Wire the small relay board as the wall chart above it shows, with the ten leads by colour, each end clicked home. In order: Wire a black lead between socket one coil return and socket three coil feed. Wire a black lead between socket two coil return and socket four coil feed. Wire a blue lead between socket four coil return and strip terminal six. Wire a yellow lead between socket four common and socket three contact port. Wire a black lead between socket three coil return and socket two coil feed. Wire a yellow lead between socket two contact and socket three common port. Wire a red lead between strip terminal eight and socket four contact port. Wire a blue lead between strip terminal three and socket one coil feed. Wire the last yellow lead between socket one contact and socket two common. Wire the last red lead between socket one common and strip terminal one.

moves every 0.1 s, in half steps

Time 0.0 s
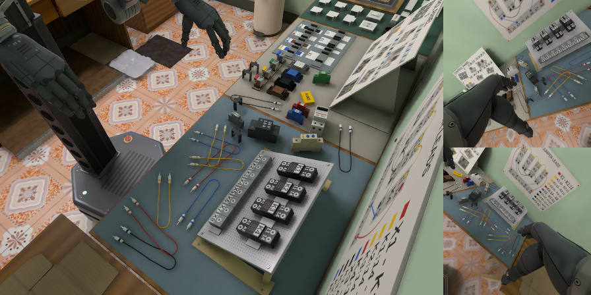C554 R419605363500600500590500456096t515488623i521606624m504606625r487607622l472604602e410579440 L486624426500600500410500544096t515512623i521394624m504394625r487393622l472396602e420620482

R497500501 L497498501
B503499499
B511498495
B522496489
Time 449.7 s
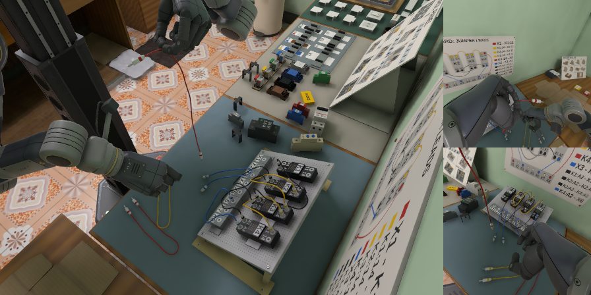C554 R461652343514593533593499463009t517530606i518565608m506543574r490540566l479539560e361642340 L474581362452573451438511578000t518460605i519447607m507456564r490458557l478459552e509613441

hold
hold
hold
hold
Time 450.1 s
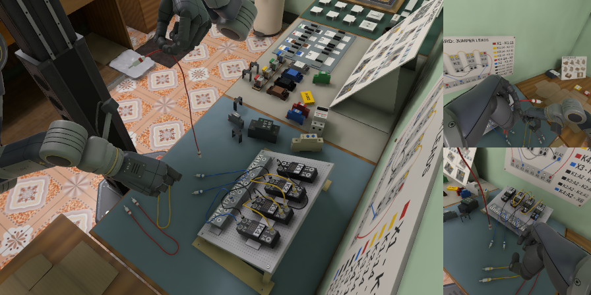C554 R461652343514593533593499463009t517530606i518565608m506543574r490540566l479539560e361642340 L474582362452573451438511578000t518460605i519447607m507456564r490458557l478459552e509613441

hold
hold
hold
hold
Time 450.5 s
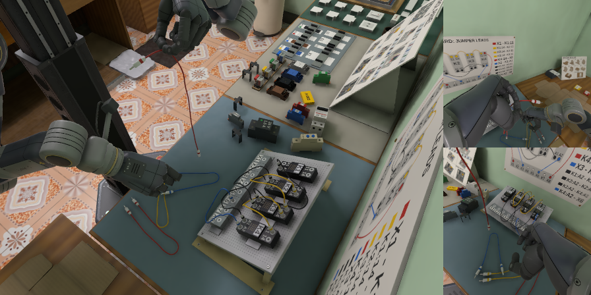C554 R461652343514593533593499463009t517530606i518565608m506543574r490540566l479539560e361642340 L474582362452573451438511578000t518460605i519447607m507456564r490458557l478459552e509613441

hold
hold
hold
hold
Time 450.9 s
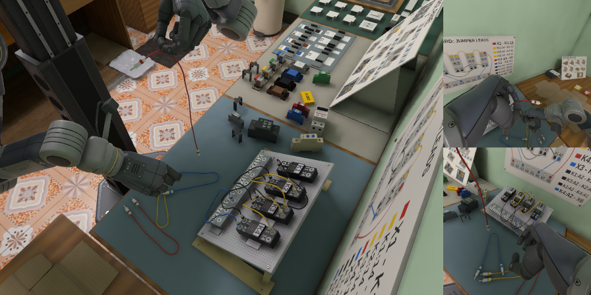C554 R461652343514593533593499463009t517530606i518565608m506543574r490540566l479539560e361642340 L474582362452573451438511578000t518460605i519447607m507456564r490458557l478459552e509613441

hold
hold
hold
R508500503499492502500
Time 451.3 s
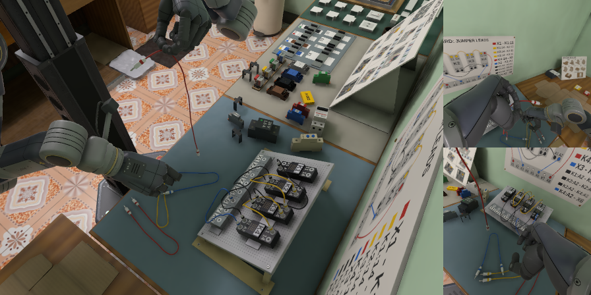C554 R462652343513593533593499464009t517530606i518565608m506543574r490540566l479539560e361642340 L474582362452573451438511578000t518460605i519447607m507456564r490458557l478459552e509613441

R518502504499484502500
R528504504497476501500
R535504504498470499500
R538502505498468499500
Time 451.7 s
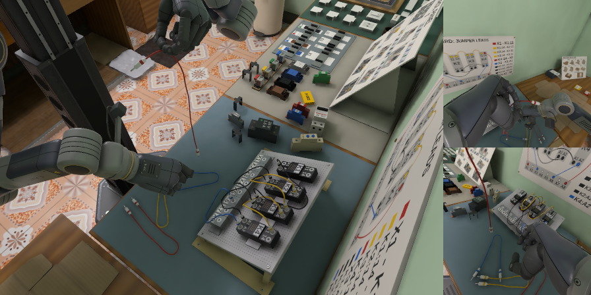C554 R468653343506594534599500483009t517530606i518565608m506543574r490540566l479539560e367639330 L474582362452573451438511578000t518460605i519447607m507456564r490458557l478459552e509613441

R540502506497466501500
R542502509496466501500
R542502509498466499500
R540502506498466499500e555464458
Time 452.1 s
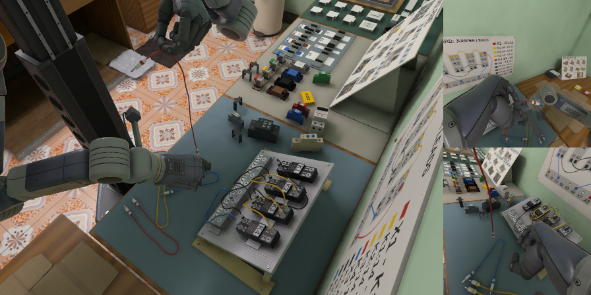C554 R477654345496594533600501509009t517530606i518565608m506543574r490540566l479539560e379632319 L474582362452573451438511578000t518460605i519447607m507456564r490458557l478459552e509613441

R540502506497466501500
R538502507497466501500
R534502512498468499500
R521502529498474499500
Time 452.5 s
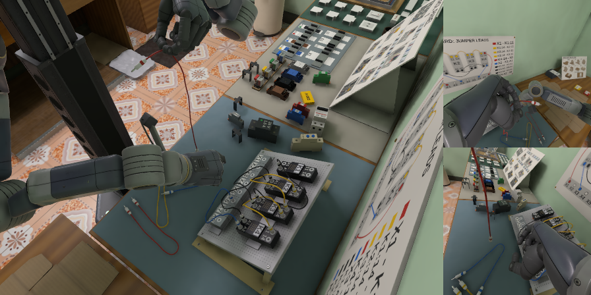C554 R485654347488595529594502533009t517530606i518565608m506543574r490540566l479539560e391625313 L474582362452573451438511578000t518460605i519447607m507456564r490458557l478459552e509613441

R507504545498480499500
R492504552498488499500
R481502553
R480500544e492508505
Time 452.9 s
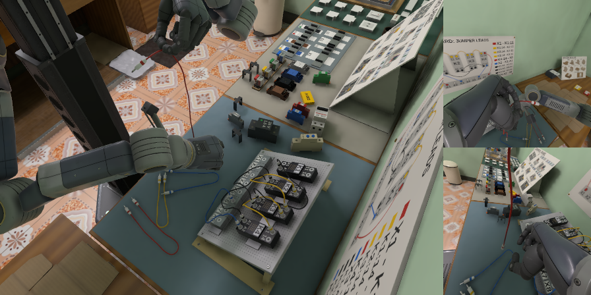C554 R483655358486595527591502540009t517530606i518565608m506543574r490540566l479539560e395626315 L474582362452573451438511578000t518460605i519447607m507456564r490458557l478459552e509613441

R483500534e492504504 L497498501
R487502529e494506504
R489502526
R492500516
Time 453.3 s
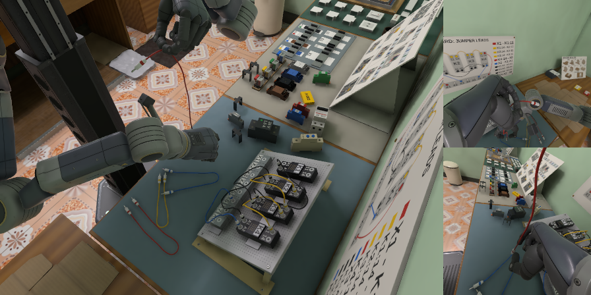C554 R481656363486595527592502540009t517530606i518565608m506543574r490540566l479539560e393627316 L474581362452573451438511578000t518460605i519447607m507456564r490458557l478459552e509613441

hold
hold
hold
R497502501
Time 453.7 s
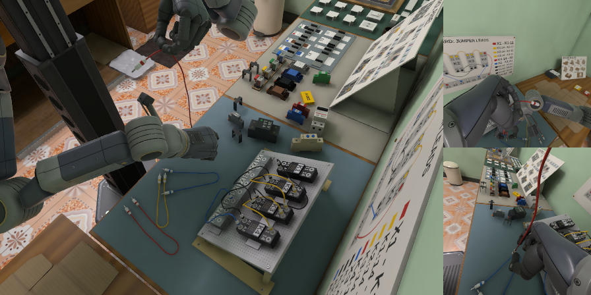C554 R480656363486595527592502540009t517530606i518565608m506543574r490540566l479539560e393628316 L474581362452573451438511578000t518460605i519447607m507456564r490458557l478459552e509613441

R495504502t500504500i500496500
Rt500505500i500495500
Ri500495500
Ri500495500
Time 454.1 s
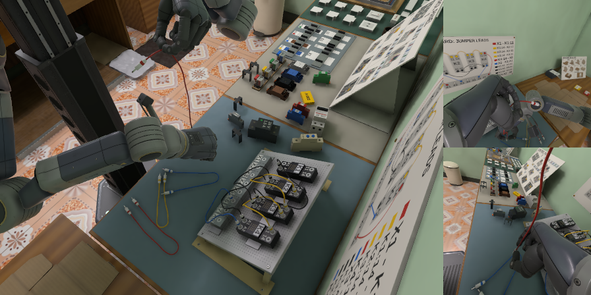C554 R480656364486595527592502540003t517534606i518560608m506543574r490540566l479539560e393628316 L474581362452573451438511578000t518460605i519447607m507456564r490458557l478459552e509613441

Ri500495500
Rt500501500i501495500
Rt500502500i501495500
Rt500503500i501495500
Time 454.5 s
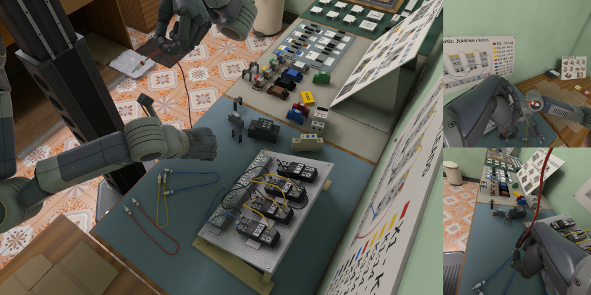C554 R480656364486595527592502540000t517536606i519555608m506543574r490540566l479539560e393628316 L474581362452573451438511578000t518460605i519447607m507456564r490458557l478459552e509613441

Rt500503500i500495500
Rt500503500
Rt500504500i500495498
Rt501501499i501497498
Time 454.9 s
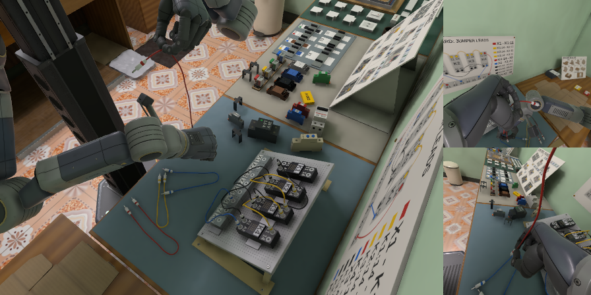C554 R480656364486595527592502540000t517538607i519552609m506543574r490540566l479539560e393628316 L474581362452573451438511578000t518460605i519447607m507456564r490458557l478459552e509613441

Rt501504497i501494496m500500498r500500498l500500498
Rm500500497r500500497
Rm500500497l501500497
Rt500505498m500500497r500500497
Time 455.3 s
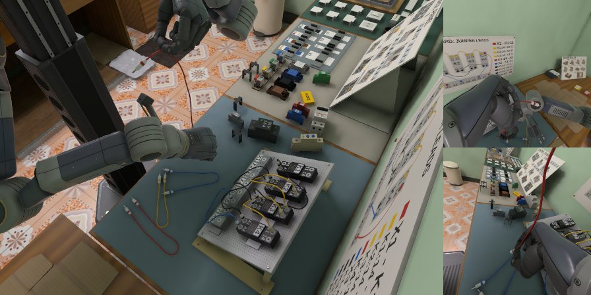C554 R480656364486595527592502540000t518538606i519550608m506543571r490540563l479539557e393628316 L474581362452573451438511578000t518460605i519447607m507456564r490458557l478459552e509613441

Ri501495497m500500497r500500497l501501498
Rt500506497i501494496m500500497l500501498
Rt501507497m500500497r500501498l500501498
R497496501500502500500t501507496i502493495m500500497r500501498l500500498 L499502502
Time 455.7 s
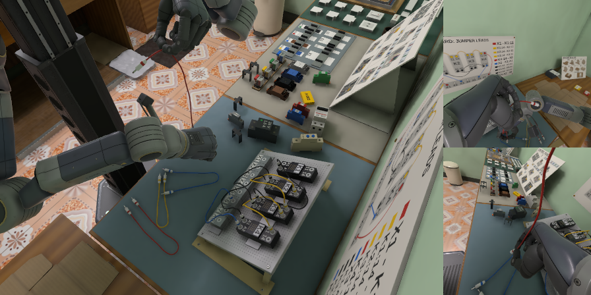C554 R480656364486595527592502540000t518538606i519551608m506543567r490541560l479540555e393628316 L474581362452573451438511578000t518460605i519447607m507456564r490458557l478459552e509613441

R491480495500508500500t501508496i502492495r500501498l500501498 L504514508503498499500
R485456488501514498500m500501498r499501498 L509532516506498496500
R479432482501520498500t501509495i502491494m500501498r499501498l500501498 L516550525508496495500
R477416477503526499500m500501498 L520562533511496493500
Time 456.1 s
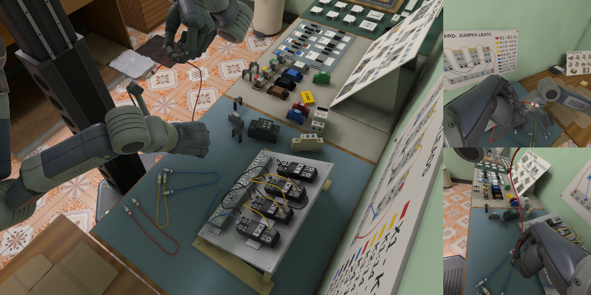C554 R477645360490595529596501529000t518539606i519550608m506544565r490542558l478541552e390627315 L477590366455576454437509577000t518460605i519447607m507456564r490458557l478459552e507618446

R475410476502528501500m500501498r500501498l500501498e488472474 L524570534512496491500
R475406476502528501500e494464470 L524574534514496490500
R477404481503530499500e503460469 L521578529514496490500
R481404487503530499500r500501499e512456468 L519580524514496490500
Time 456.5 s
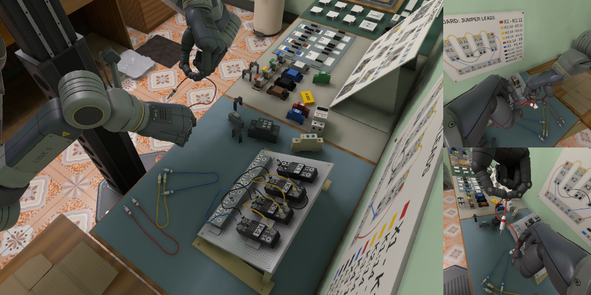C554 R472625356498595532600500506000t518539606i519550608m506545563r490542556l478542551e388620309 L482607372461583461435506576000t518460605i519447607m507456564r490458557l478459552e499628456

R488402493503530499500e524446468 L513580517514496490500
R491400501504530499500e536436471 L507582511514496490500
R497402508504530501500e547426470 L503584503514496490500e446538525
R502404513502528501500e554418475 L499580497512494491500e449534518
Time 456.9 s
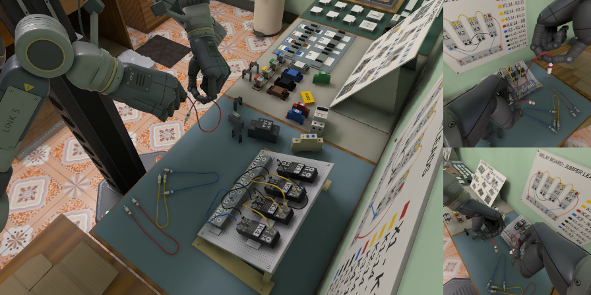C554 R471603356506594534599500484000t518539606i519550608m506545563r490543556l478542551e395607302 L484626374468589469433502574000t518460605i519447607m507456564r490458557l478459552e487638462

R503412516503526499500e551420482 L496572494511496493500e453530513
R503422516503524499500 L495562496509496493500e459524508
R502436511503520499500 L495550496508496495500e466518505
R503450510502514501500 L497540497506498496500
